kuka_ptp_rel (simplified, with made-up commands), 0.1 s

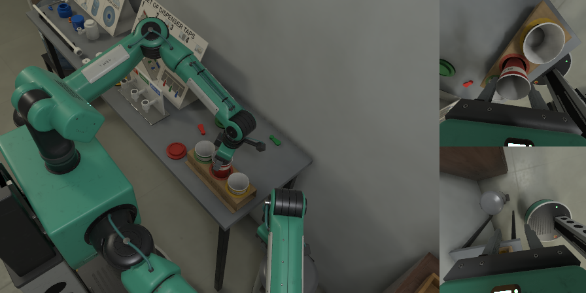R joints 90 83 -75 129 -81 101 -44, 404 -398 200, 1 1 -100, -100 0 -1, 51. L joints 108 2 -112 90 114 -84 21, 499 -55 119, -12 23 -97, -87 -49 -1, 65. Torso joints 567. Base. Camera -11 -630 1189, 40 46 -79, 78 -62 4

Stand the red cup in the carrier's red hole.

R: PTP_REL {A1 0.10, A2 -0.05, A3 0.08, A4 -0.04, A5 0.11, A6 0.14, A7 0.04}
L: PTP_REL {A1 -0.54, A2 -0.23, A3 -0.71, A4 -0.05, A5 -0.41, A6 0.81, A7 0.06}
L: GRIP(63.1)
SET_torso({t1 -1.0})
